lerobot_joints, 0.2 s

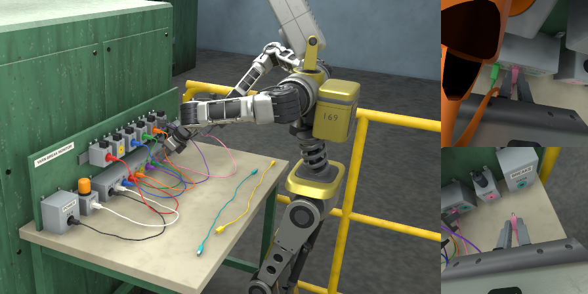R joints 97 41 -127 116 -141 62 -75, 484 -188 113, 58 -8 -81, -13 -99 0, 13. L joints 76 5 -110 67 -136 56 -93, 587 4 43, 59 1 -81, 3 -100 0, 13. Torso joints 463. Base. Camera -286 1478 809, 36 -85 -38, -91 -41 6
{"right_j1.pos": 97.5, "right_j2.pos": 40.8, "right_j3.pos": -127.1, "right_j4.pos": 116.0, "right_j5.pos": -141.1, "right_j6.pos": 61.5, "right_j7.pos": -75.3, "right_grip.pos": 11, "left_j1.pos": 75.7, "left_j2.pos": 5.0, "left_j3.pos": -110.2, "left_j4.pos": 66.6, "left_j5.pos": -135.9, "left_j6.pos": 56.4, "left_j7.pos": -92.6, "left_grip.pos": 11, "t1.pos": 462.7, "forward.pos": 0.0, "left.pos": 0.0, "turn_left.pos": 0.0}

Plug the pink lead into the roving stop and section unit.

{"right_j1.pos": 97.5, "right_j2.pos": 40.8, "right_j3.pos": -127.1, "right_j4.pos": 116.1, "right_j5.pos": -141.2, "right_j6.pos": 61.6, "right_j7.pos": -75.3, "right_grip.pos": 0, "left_j1.pos": 75.6, "left_j2.pos": 4.9, "left_j3.pos": -110.3, "left_j4.pos": 66.7, "left_j5.pos": -136.1, "left_j6.pos": 56.5, "left_j7.pos": -92.4, "left_grip.pos": 0, "t1.pos": 462.9, "forward.pos": -0.3, "left.pos": 0.1, "turn_left.pos": 0.0}
